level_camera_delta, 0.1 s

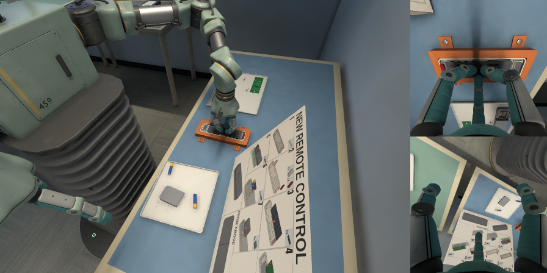R -252 305 106, 0 100 0, 39 0 92, 142, tips 0 -82 147, 71 41 147, -71 41 147. L 40 563 535, 0 100 0, -99 0 -16, 10, tips 0 13 146, 11 -6 146, -12 -7 146. Base. Camera 598, -4 75 66, 100 6 0

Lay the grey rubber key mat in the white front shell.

R500500500 L498501498500500500505t500503502i503498501m500500500 B500500500
